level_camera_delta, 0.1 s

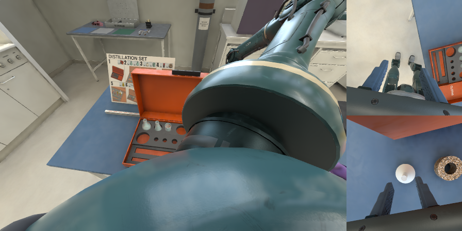R 294 450 533, -1 98 -22, -99 1 12, 42. L -330 138 28, -8 100 4, 58 1 82, 60. Base. Head -55 50. Camera 571, 0 77 64, 100 0 0

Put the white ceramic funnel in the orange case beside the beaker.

R500509500500499499500 L500500500 B500500500
